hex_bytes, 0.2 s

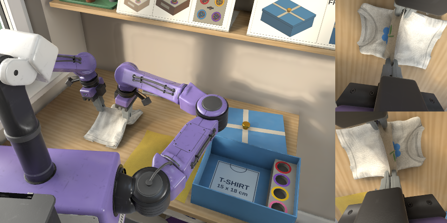R -152 764 898, -9 99 14, 38 -10 92, 5. L -263 765 942, 16 99 4, -36 10 -93, 5. Base. Camera 841, 1 64 77, 100 -1 0

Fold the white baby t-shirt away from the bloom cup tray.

81087F7A778E7FC7FEFFF80E7847A585E800806FFF800800800
